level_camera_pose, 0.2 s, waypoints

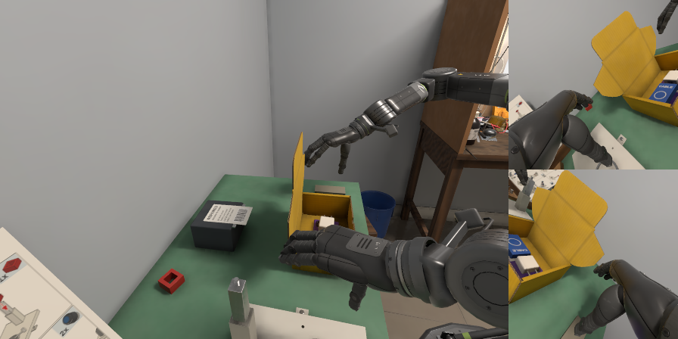R 196 356 706, -37 93 -6, -92 -37 -15, 96, tips 15 -12 123, 21 105 124, 4 106 125, -13 107 122, -28 104 103. L 86 334 285, -29 92 27, 69 40 -61, 96, tips 15 12 123, 21 -106 124, 4 -106 125, -13 -107 122, -28 -104 102. Base. Camera 471, -3 44 90, 100 7 0
R549589426463593494408463485096t500500500i500500500m500500500r500500500l500500500 L521583321471592527569540439096t500500500i500500500m500500500r500500500l500500500 B500500500

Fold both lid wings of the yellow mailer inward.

R542589430456589489414454478096l500500501 L515588328468589532564545438096
